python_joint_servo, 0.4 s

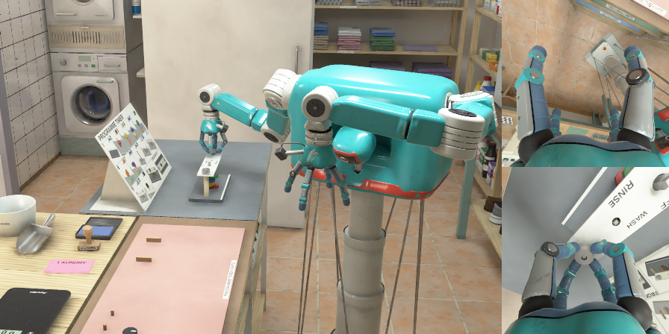R joints -44 24 89 88 -137 111 161, -212 -682 120, -4 3 -100, 38 -92 -4, 24, tips 0 -20 123, 19 0 122, 0 17 122, -19 0 122. L joints 93 29 -66 92 -83 97 -8, 418 24 329, 0 0 -100, 0 -100 0, 126, tips 0 73 123, 73 0 123, 0 -73 123, -73 0 123. Torso joints 586. Base. Camera 1643 571 902, -81 -47 -35, -51 86 0
right.servo_j([-0.763, 0.416, 1.548, 1.535, -2.388, 1.944, 2.817])
right.gripper.move(0.024)
right.move_thumb(0.000, -0.020, 0.123)
right.move_index(0.019, 0.000, 0.122)
right.move_middle(0.000, 0.017, 0.122)
right.move_ring(-0.019, 0.000, 0.122)
left.servo_j([1.629, 0.504, -1.153, 1.598, -1.453, 1.700, -0.136])
left.gripper.move(0.126)
left.move_thumb(0.000, 0.073, 0.123)
left.move_index(0.073, 0.000, 0.123)
left.move_middle(0.000, -0.073, 0.123)
left.move_ring(-0.073, 0.000, 0.123)
torso.move(0.586)
base.move(0.000, 0.000, 0.000)

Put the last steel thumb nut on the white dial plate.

right.servo_j([-0.885, 0.396, 1.446, 1.560, -2.213, 1.815, 2.210])
right.gripper.move(0.032)
right.move_thumb(0.000, -0.024, 0.122)
right.move_index(0.022, 0.000, 0.122)
right.move_middle(0.000, 0.022, 0.122)
right.move_ring(-0.023, 0.000, 0.122)
left.servo_j([1.629, 0.503, -1.154, 1.597, -1.453, 1.700, -0.136])
